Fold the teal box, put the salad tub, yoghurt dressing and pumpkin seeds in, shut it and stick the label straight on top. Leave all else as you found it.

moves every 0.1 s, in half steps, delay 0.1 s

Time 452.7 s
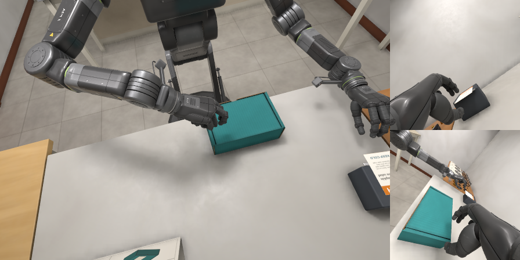C561 R496626327517599499599483498054t515512625i524582625m507582625r490541567l479539560e392585354 L613644318508557418493582557035t515478625i523428626m506428626r490460566l478461559e577631441

L499500498
R498498504
hold
hold
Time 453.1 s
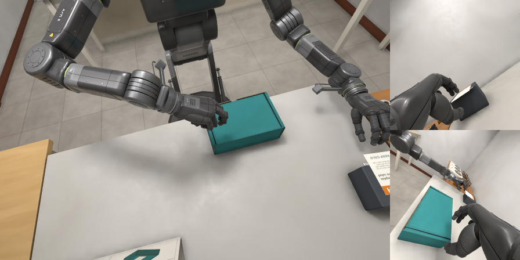C561 R496626327517599499599483498054t515512625i524582625m507582625r490541567l479539560e392585354 L613646315509557418493582557035t515478625i523428626m506428626r490460566l478461559e576631437

R498498501
R496496505 L499496503
hold
hold
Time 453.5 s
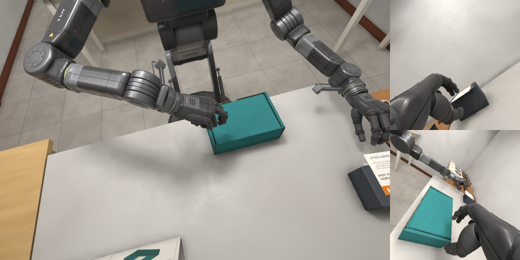C561 R495626327517599499599483498054t515512625i524582625m507582625r490541567l479539560e392585354 L613646315509557419493582557035t515478625i523428626m506428626r490460566l478461559e576631437

hold
L499500482t500496500i500504500m500503500
L502502464t500494500i500507500m500506500
L502502457t500494500
